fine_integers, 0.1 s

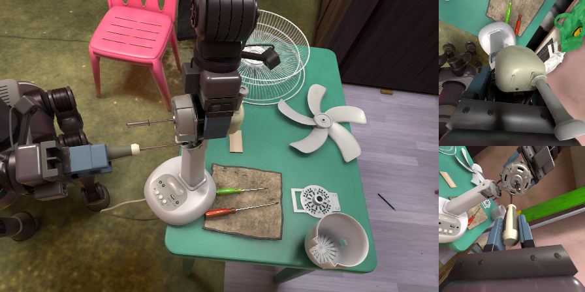R 532 328 1027, 20 98 -3, 26 -3 96, 25. L 532 517 1054, 19 -13 -97, 96 -19 21, 74. Camera 788 368 1447, -42 30 -86, 43 90 10
53195,32802,102681,-5145,-21610,-21567,2494,53202,51670,105375,22675,18364,1009,7434

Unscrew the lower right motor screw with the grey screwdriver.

52977,32742,102482,-9431,-17753,-18736,0,53154,51498,105569,22518,18278,763,6500
